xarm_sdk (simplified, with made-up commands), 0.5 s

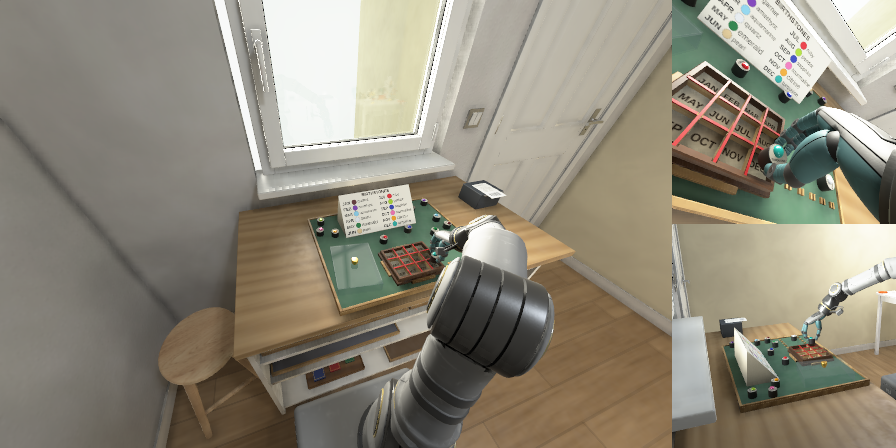R 384 -288 74, 3 -1 -100, 97 -26 3, 21, tips 12 22 104, 18 57 105, 3 55 105. Base. Camera 21 134 569, 75 -22 -63, -28 -96 0
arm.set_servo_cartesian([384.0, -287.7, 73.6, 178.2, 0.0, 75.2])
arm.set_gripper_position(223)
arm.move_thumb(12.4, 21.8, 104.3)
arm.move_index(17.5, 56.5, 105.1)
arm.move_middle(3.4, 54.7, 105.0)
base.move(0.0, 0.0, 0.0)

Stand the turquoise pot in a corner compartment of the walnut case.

arm.set_servo_cartesian([380.9, -288.3, 67.1, 178.2, 0.0, 75.7])
arm.set_gripper_position(71)
arm.move_thumb(13.5, 36.2, 100.3)
arm.move_index(17.1, 47.1, 102.3)
arm.move_middle(3.7, 50.4, 103.5)
